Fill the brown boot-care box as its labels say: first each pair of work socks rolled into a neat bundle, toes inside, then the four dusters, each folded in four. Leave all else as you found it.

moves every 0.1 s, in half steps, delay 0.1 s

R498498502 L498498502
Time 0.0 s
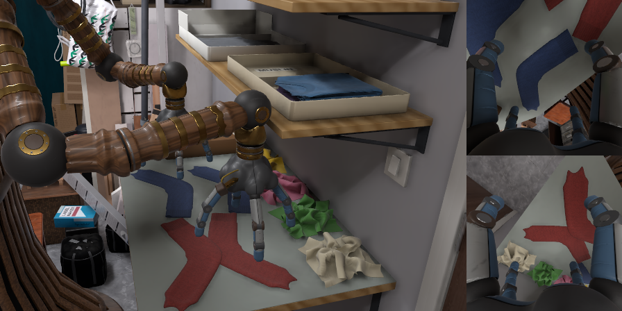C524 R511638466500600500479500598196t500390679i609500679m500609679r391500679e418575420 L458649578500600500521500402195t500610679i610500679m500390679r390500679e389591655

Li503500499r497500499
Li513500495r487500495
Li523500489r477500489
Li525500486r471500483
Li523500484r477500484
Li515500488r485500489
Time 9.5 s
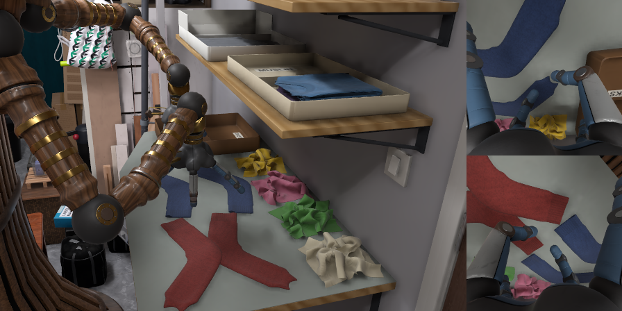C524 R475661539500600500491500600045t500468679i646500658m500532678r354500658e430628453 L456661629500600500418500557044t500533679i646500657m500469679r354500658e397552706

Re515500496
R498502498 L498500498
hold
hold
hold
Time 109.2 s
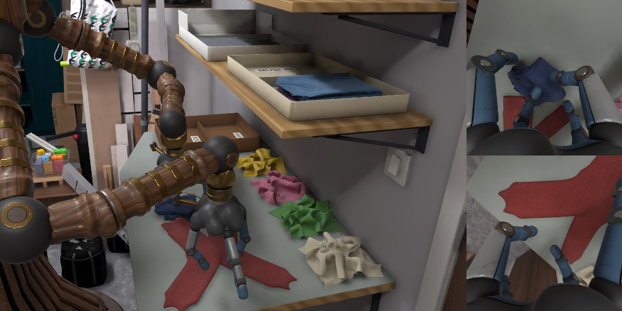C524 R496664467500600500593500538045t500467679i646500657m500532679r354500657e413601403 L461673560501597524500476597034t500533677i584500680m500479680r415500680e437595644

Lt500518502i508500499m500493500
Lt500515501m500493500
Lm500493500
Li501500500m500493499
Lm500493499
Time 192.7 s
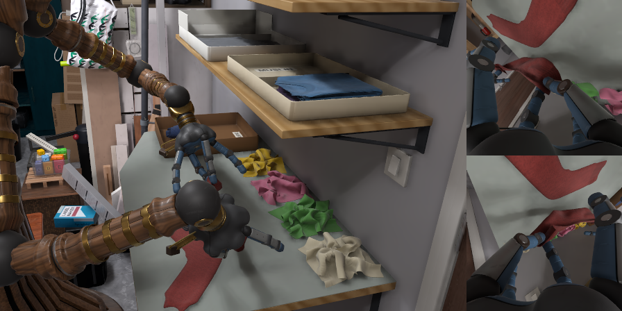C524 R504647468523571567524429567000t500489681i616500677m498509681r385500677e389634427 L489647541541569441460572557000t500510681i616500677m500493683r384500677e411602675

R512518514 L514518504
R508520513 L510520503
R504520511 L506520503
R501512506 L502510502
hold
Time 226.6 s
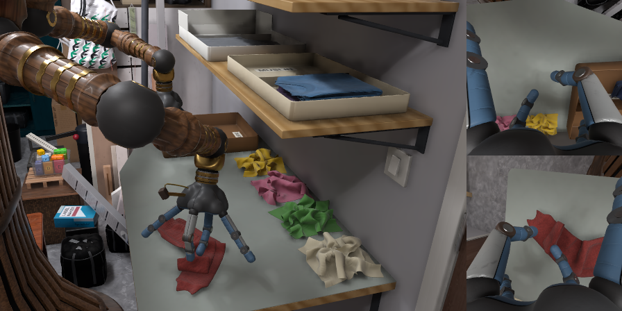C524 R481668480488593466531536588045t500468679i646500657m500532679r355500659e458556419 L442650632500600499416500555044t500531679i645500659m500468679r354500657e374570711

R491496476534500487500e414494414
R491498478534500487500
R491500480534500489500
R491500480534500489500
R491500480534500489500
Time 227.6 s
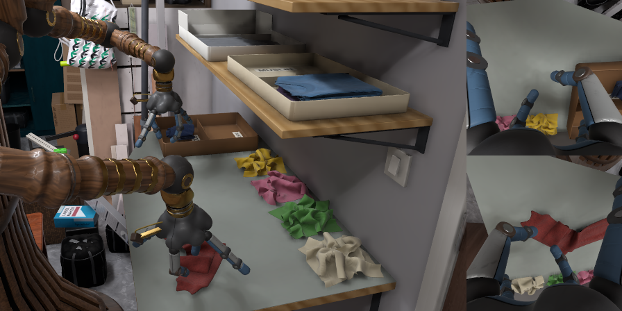C524 R478669472509596527532472590044t500468679i646500657m500532679r355500659e406562384 L442650632500600499416500554044t500531679i645500659m500468679r354500657e375570711

R494504489524500489500
R494506489524500491500e440526493
R494506489521500493500e450524497
R495504495513500496500e470514498
hold
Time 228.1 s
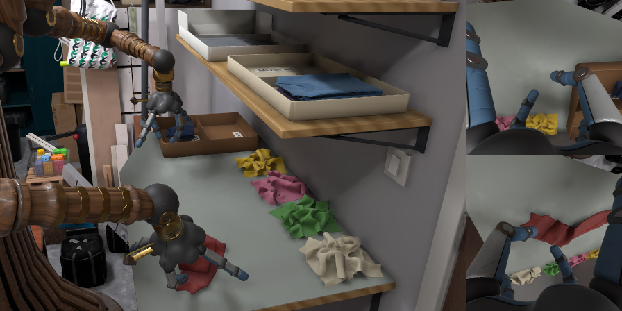C524 R477670469516587547529451582044t500468679i646500657m500532679r355500659e388568381 L442650632500600500416500555044t500531679i645500659m500468679r354500657e375570711

hold
hold
R498498500
hold
R498498502494500501500t500501500m500498500
R499500506485500504500t500507497i497500503m500489495r501500500
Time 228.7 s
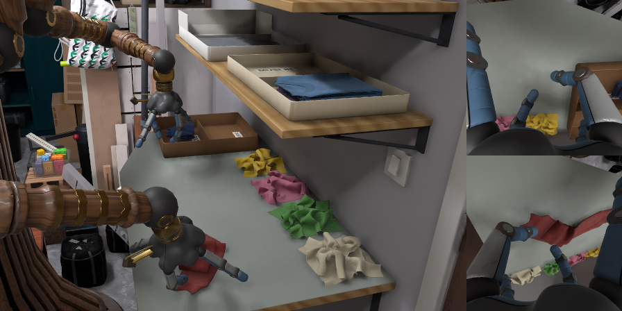C524 R477670469516587547529450582044t500468679i646500657m500532679r355500659e386569381 L442650632500600500416500555044t500531679i645500659m500468679r354500657e375570711

R501502508479500507500t500502500i500500501m500498500r499500499
R501504508474500510500t500506497i498500502m500491496r499500499
R500508510470500510500t500512494i496500504m500482491r501500500
R502512510468500509500t500501500i500500499m500499500r497500497
R502516510468500511500t500504498i499500500m500493497r499500499
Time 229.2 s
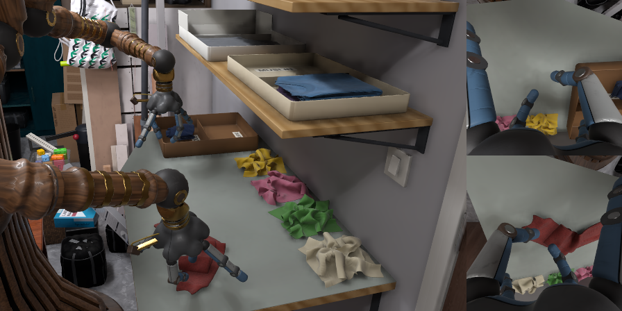C524 R477672470510595528532470590026t500476675i643500660m500521675r358500661e402563383 L443650632500600500416500554044t500531679i645500659m500468679r354500657e375570711

R500520510470500512500t500491505i504500496m500513507r493500494
R501522508474500508500
R501524506479500507500r495500496
R499522504485500504500t500498501r497500497
R498520502r499500499
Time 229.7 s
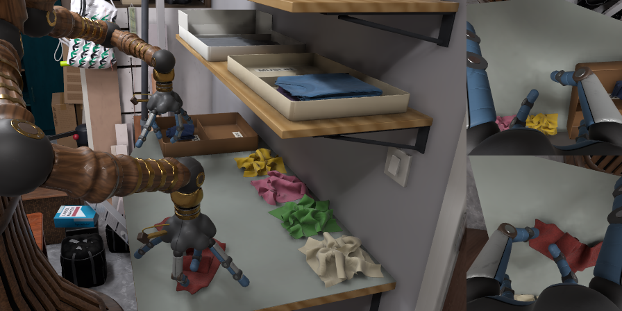C524 R478678472501600503533497594036t500472678i645500658m500527678r355500659e424563392 L443650632500600500416500555044t500531679i645500659m500468679r354500657e375570711

R496514499498500500500
hold
hold
hold
hold
R496502497t500503500m500498500
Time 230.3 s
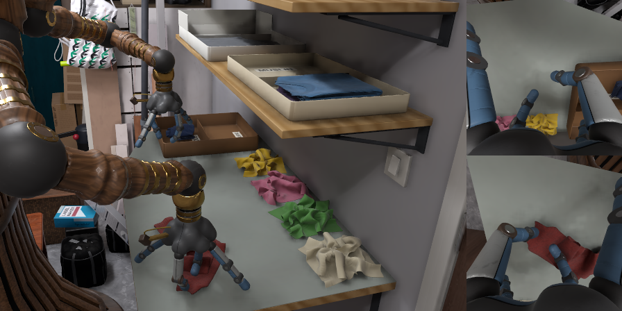C524 R478681472500600500533500594037t500471679i646500657m500528678r354500657e426565394 L442650632500600500416500554044t500531679i645500659m500468679r354500657e375570711

R497502495t500504500m500496500
R495502493t500504500
R495502493t500504500m500496500
R495502493t500504500m500496500
R495502493t500504500m500496500
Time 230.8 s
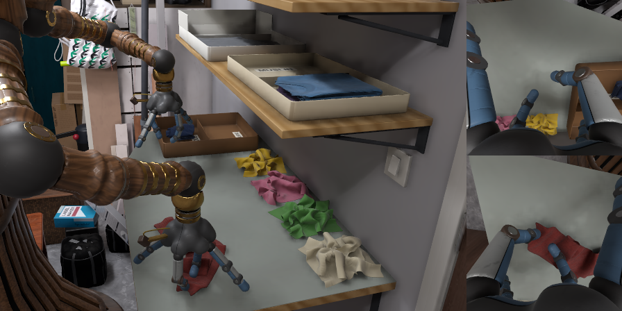C524 R477681471500600500533500594028t500477678i646500657m500525678r354500657e425565393 L442650632500600500416500554044t500531679i645500659m500468679r354500657e375570711

R495502493t500504500m500496500
R495502493t500504501m500496501
R495502493t500504501m500496501
R495502493t500504500m500496500
R495504493t500505500m500501500e506492501
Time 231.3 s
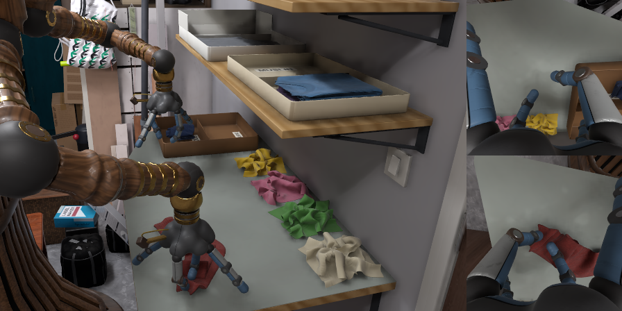C524 R477681469501600500534500594017t500483679i646500657m500519679r354500657e424564392 L442650632500600500416500555044t500531679i645500659m500468679r354500657e375570711

R495504491t500505500e504494501
R495502491t500505500
Rt500504500
R496502497t500504500
Rt500504500
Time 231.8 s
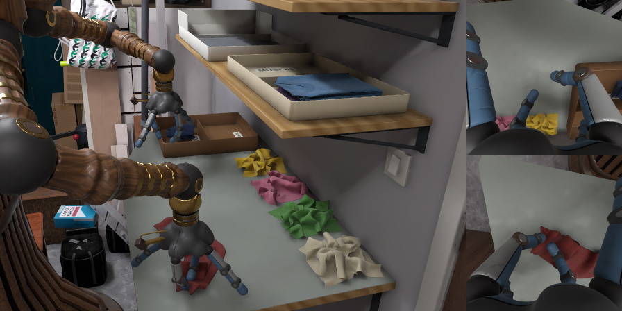C524 R476681468500600500534500594011t500491679i646500657m500521679r354500657e423563392 L442650632500600500416500555044t500531679i645500659m500468679r354500657e375570711

Rt500505500
Rt500505501
Rt500508499i500500501m500493497
Rt500514490i495500504m500477487r504500504
R498504500t500523481i492500506m500464476r507500506
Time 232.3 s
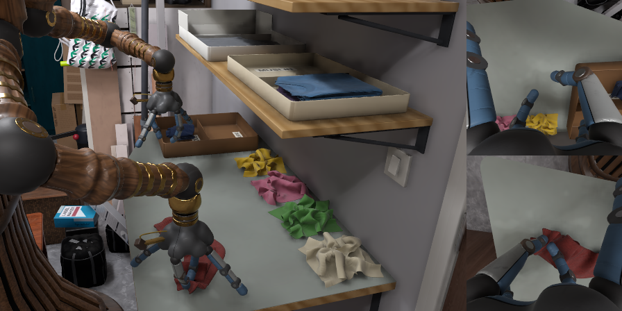C524 R476681467500600500534500594001t500499679i646500657m500519678r354500658e423563391 L442650632500600500416500555044t500531679i645500659m500468679r354500657e375570711

Rt500525478i492500506m500461472r507500506
Ri492500506r508500506
Rt500526480i492500506r508500506
Ri492500505r508500506
R497498495504500499500i492500505r508500505
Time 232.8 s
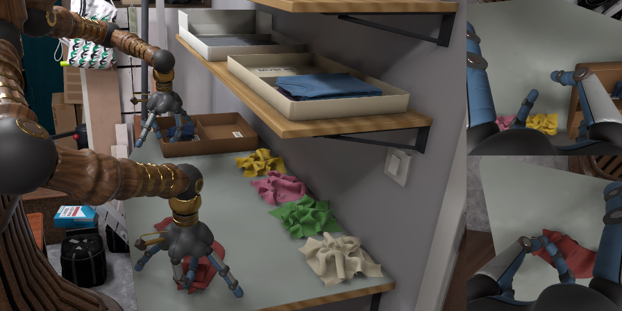C524 R476682467500600500534500594000t500498678i634500667m500516677r365500667e423563391 L442650632500600500416500554044t500531679i645500659m500468679r354500657e375570711

R494492487510500498500i492500505r508500505
R492484483513500496500i493500504r507500504
R494480489511498496500i493500504r508500504
R496478497i493500504r507500504
R498474502500498500500i494500503r506500503
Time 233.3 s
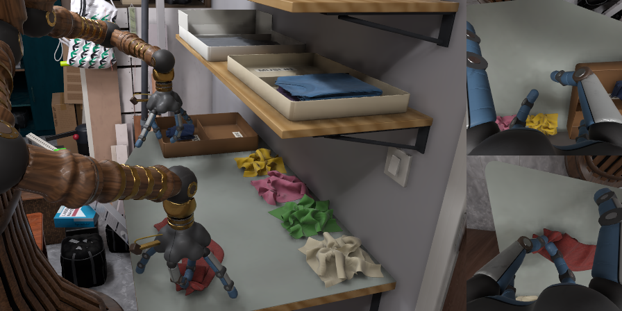C524 R475678465503600508533492594000t500498678i623500673m500516677r377500674e415561387 L442650632500600500416500555044t500531679i645500659m500468679r354500657e375570711

R501472506491498503500i494500503r506500503
R504474513483498506500r504500501
R505478519476498509500r503500501
R506480525472498510500r502500501
R508482529468498509500i499500501
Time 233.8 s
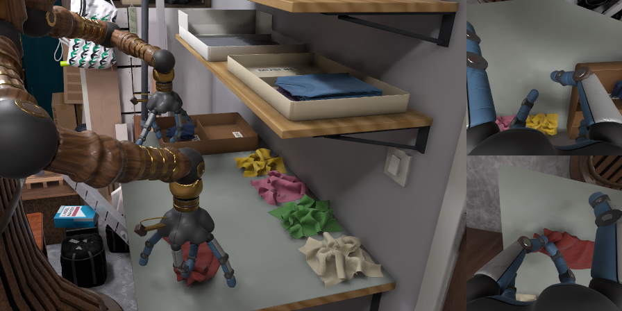C524 R476672467498600494531506595000t500498678i616500676m500516677r384500677e425556391 L443650632500600500416500554044t500531679i645500659m500468679r354500657e375570711

R509488532466498509500
R511492536468500511500
R510496538468498511500
R509498536468498509500
R509500534471498508500e577508594
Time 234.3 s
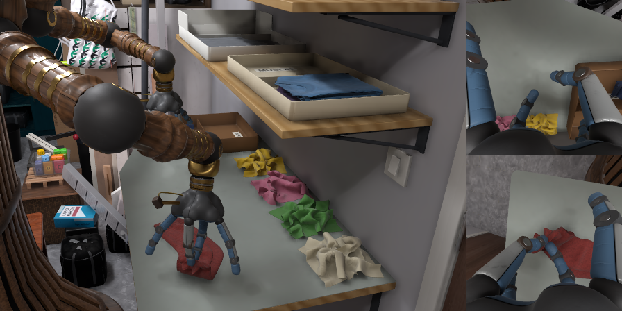C524 R479669476489593464527537589000t500497678i616500677m500516677r385500677e452555412 L443650632500600500416500555044t500531679i645500659m500468679r354500657e375570711

R509504532475498506500
R508508529477498507500
R506510527479498507500
R507512523481498505500
R505514521481498503500
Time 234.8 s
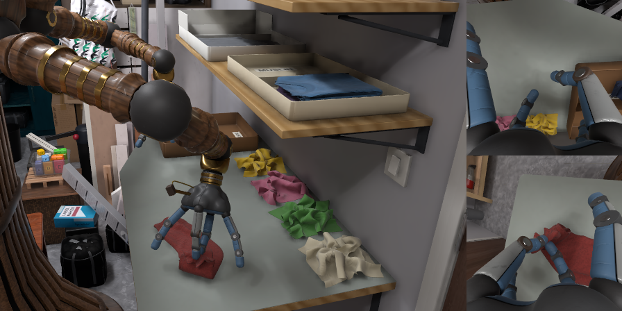C524 R482671484483581444523558578000t500497678i616500677m500515676r385500677e468559435 L442650632500600500416500555044t500531679i645500659m500468679r354500657e375570711

R503514519485498504500
R504516515487498504500m500465474
R502518510488498502500
R501514508492498501500
R499506504
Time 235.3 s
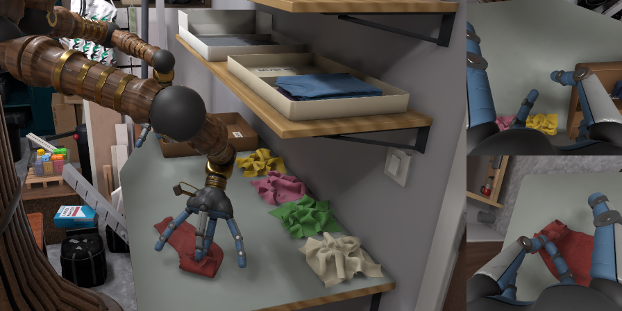C524 R483676488481572433519569569000t500497678i616500677m500515676r385500677e474565450 L442650632500600500416500555044t500531679i645500659m500468679r354500657e375570711

hold
hold
hold
hold
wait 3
R501500504
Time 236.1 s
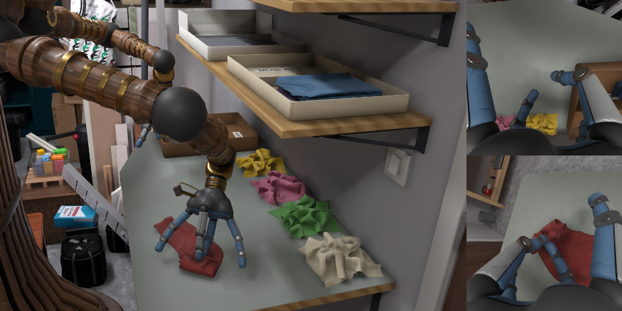C524 R483676488482572433519569569000t500497678i616500677m500515676r385500677e474566452 L442650632500600499416500555044t500531679i645500659m500468679r354500657e375570711

R503500509
R503500509
R501500508
R499500504
hold
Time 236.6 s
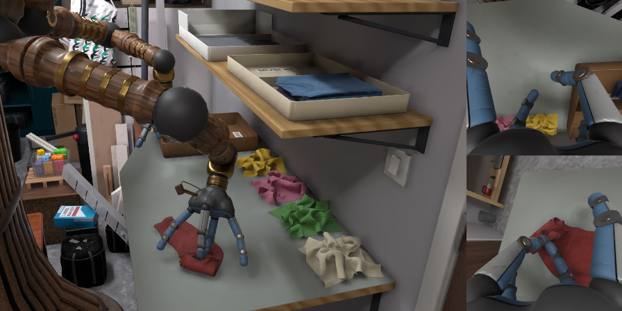C524 R484676491482572433519569569000t500497678i616500677m500515676r385500677e475567454 L442650632500600499416500555044t500531679i645500659m500468679r354500657e375570711

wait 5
R498498498
R497496495t500518485i507500497m500472481r493500496
R497494493t500498496i517500491m500490494r483500491
R497494493t500483502i523500486m500504502r477500486
R497494493t500483501i518500488m500509503r480500486e502490500
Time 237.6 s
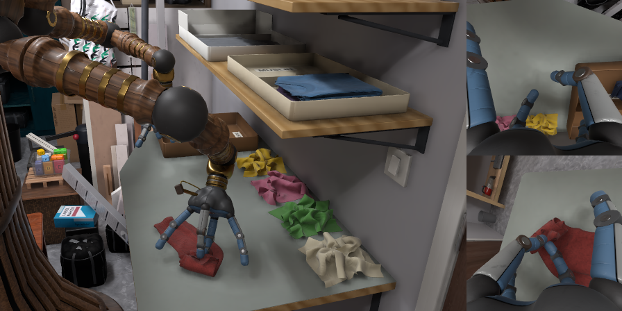C524 R484676490482572433519569569000t500494678i622500674m500514676r378500674e475567453 L442650632500600499416500555044t500531679i645500659m500468679r354500657e375570711

R497494493t500483502i513500490m500512505r485500489
R499494496t500494500i510500492m500507502r490500492
R497494495t500499500m500502501
R499488504t500502500
R502482512m500499500r498500498
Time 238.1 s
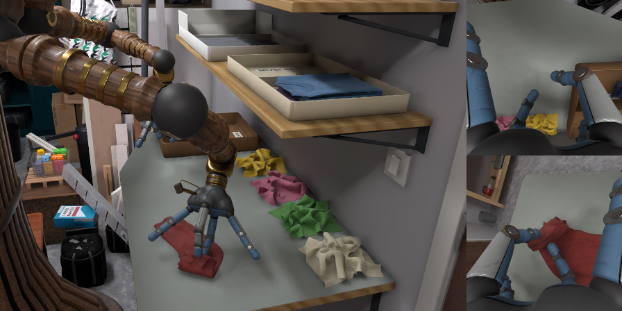C524 R484674489482572433519569569027t500477679i645500658m500523679r355500659e475565452 L442650632500600499416500555044t500531679i645500659m500468679r354500657e375570711

R504480517
R502482514
R501488508
hold
hold
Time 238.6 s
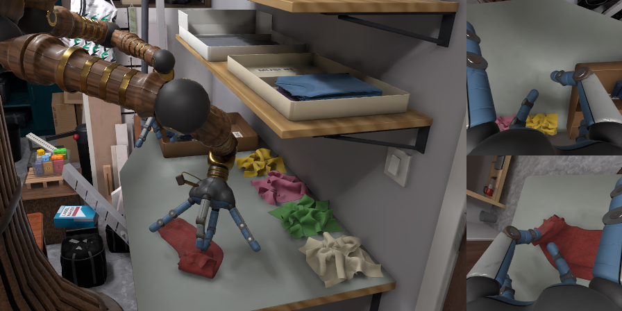C524 R485670492482572433519569569025t500478679i646500657m500522679r356500660e476563454 L442650632500600499416500555044t500531679i645500659m500468679r354500657e375570711

hold
R497494495510500498500t500499500m500501500
R497488491519500495500t500493500m500507500
R496486485523500493500t500488500m500512500
R494488485525502494500t500488500m500513500
R496488487527502494500m500509500
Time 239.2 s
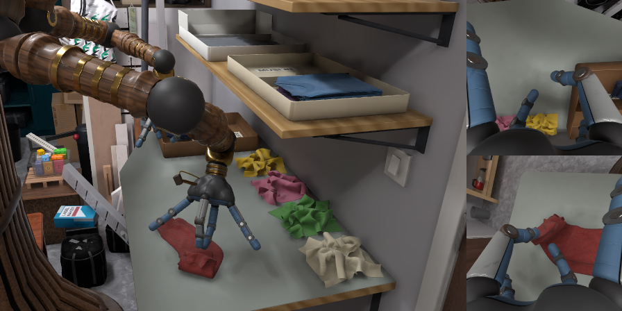C524 R484668491484580442521560577035t500472679i646500657m500527679r356500660e473560444 L442650632500600499416500555044t500531679i645500659m500468679r354500657e374570711

R494488487527500492500e464482428
R494490485527500492500e459482425
R494492483529502492500e449488420
R492494483533502493500
R492496483534500491500
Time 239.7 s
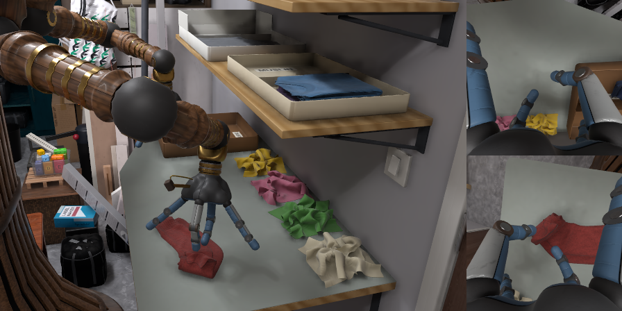C524 R484666489490592462525539589052t500464679i646500657m500536679r356500660e461555423 L442650632500600499416500555044t500531679i645500659m500468679r354500657e374570711

R492496483536498491500
R493498481536498491500
R493500481536498491500
R492500483536498491500
R492502483536498491500
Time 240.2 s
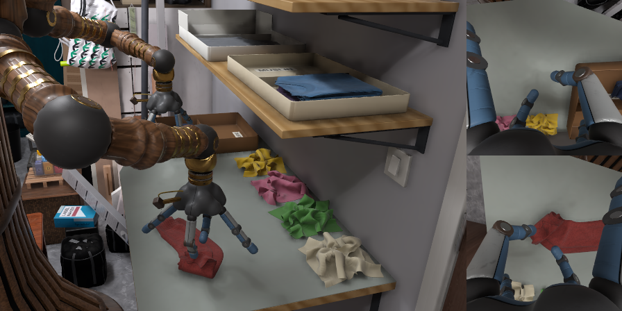C524 R482666485499600498526503597052t500464679i646500657m500536679r356500660e438558400 L442650632500600499416500555044t500531679i645500659m500468679r354500657e374570711

R492502483536498491500
R492502483534498491500e411524460
R492504485531498493500
R492506485529498492500
R492506485527498492500
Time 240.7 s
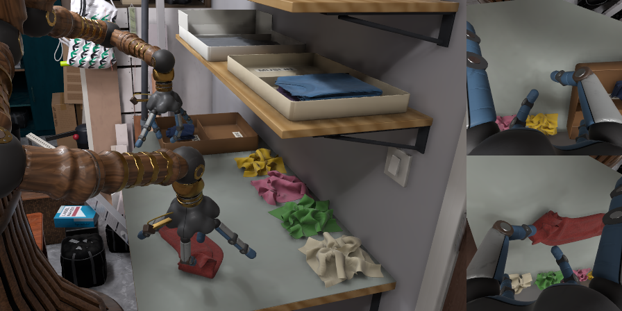C524 R481666481506595530522470593052t500464679i646500657m500536679r356500660e412564386 L442650632500600499416500554044t500531679i645500659m500468679r354500657e375570711

R494506487527498494500
R494506489525500494500
R494506487523500493500
R494506489521498495500
R497502493513500496500
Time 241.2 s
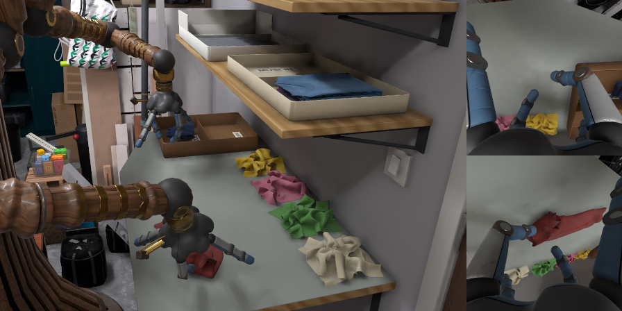C524 R480668478511584553518446582052t500464679i646500657m500536679r356500660e392574383 L442650632500600499416500555044t500531679i645500659m500468679r354500657e375570711

R498500498504500499500
hold
hold
hold
R498498502
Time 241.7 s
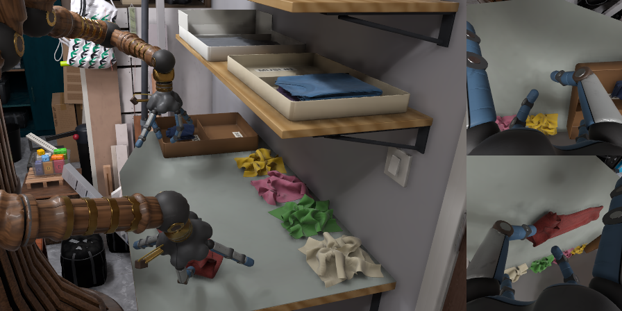C524 R480669477512581557517441579052t500464679i646500657m500536679r356500660e388577384 L443650632500600500416500554044t500531679i645500659m500468679r354500657e375570711

R495498503
hold
hold
hold
R500504510504508499500
R503512519510514498500
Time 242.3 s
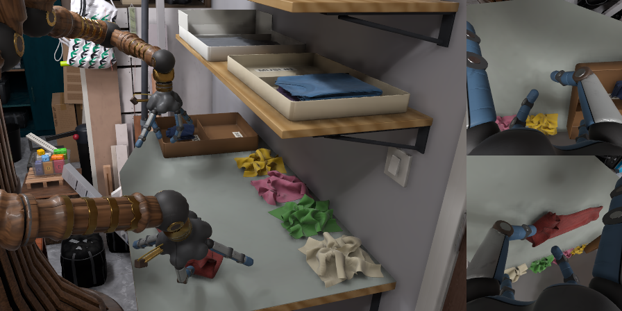C524 R479669478512581557517441579052t500464679i646500657m500536679r356500660e388577384 L442650632500600500416500555044t500531679i645500659m500468679r354500657e375570711

R504518517510514498500
R502524510507510497500e493526509
R501526508502506498500
R499524506
R497514504
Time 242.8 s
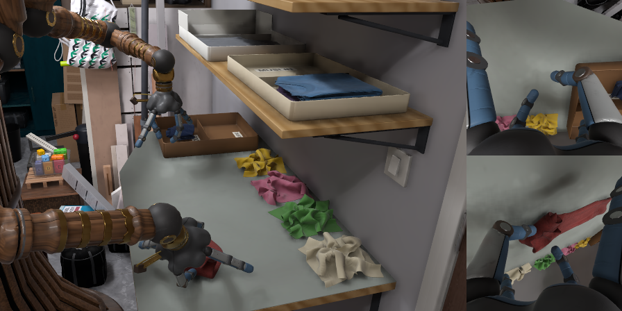C524 R481674481520577561523436573052t500464679i646500657m500536679r356500660e384585386 L442650632500600500416500554044t500531679i645500659m500468679r354500657e375570711

hold
hold
R498498500
hold
R500498500
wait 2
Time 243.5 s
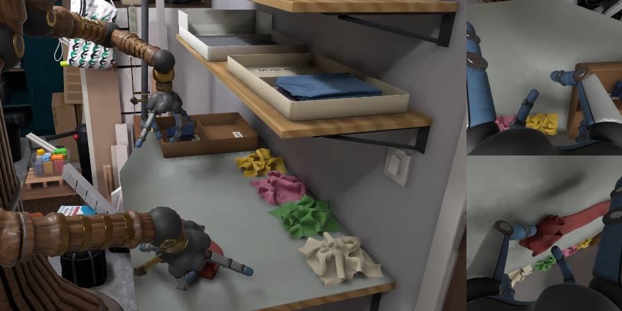C524 R481676482520577561524436573052t500464679i646500657m500536679r356500660e384586386 L442650632500600500416500555044t500531679i645500659m500468679r354500657e375570711

R498498500
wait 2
R500500502t500501500m500499500r498500498
R500502502t500505500m500495500
R499504504
Rt500505500m500495500
R497502504t500505500m500495500
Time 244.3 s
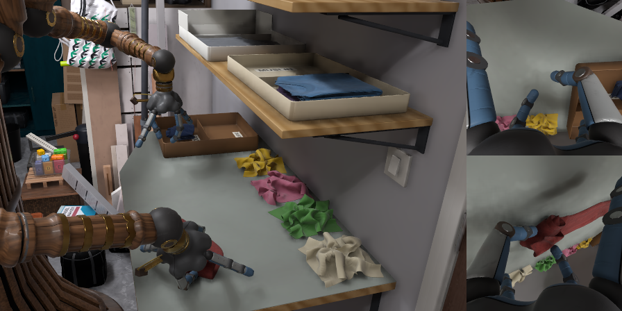C524 R481677482520577561524436573045t500468679i646500657m500533679r357500660e385586387 L442650632500600500416500555044t500531679i645500659m500468679r354500657e375570711

R497502504t500505500m500495500
R499502504t500505500m500495500
R500502502t500505500m500495500
R500502502t500505500m500495500
R499502504t500505500m500495500
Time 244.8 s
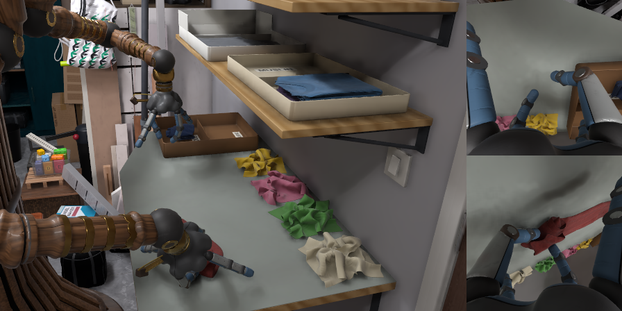C524 R482678483520577561524436573031t500475679i646500657m500526679r357500660e385587387 L442650632500600500416500555044t500531679i645500659m500468679r354500657e375570711

R499502504t500505500m500494500
R497504504t500505500m500494500
Rt500505500m500494500
R500502502t500505500m500494499
R499502504t500505500m500493499
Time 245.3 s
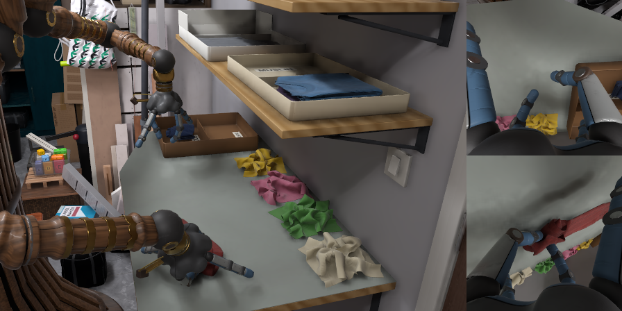C524 R482679483520577561524436573018t500482679i646500657m500520680r357500660e386588387 L442650632500600500416500555044t500531679i645500659m500468679r354500657e375570711

R499502504t500506500m500493499
R499502504t500506499m500494499
R500502502t500507499m500493499
R500502502t500507499m500496498
Rt500508496i499500501m500487493
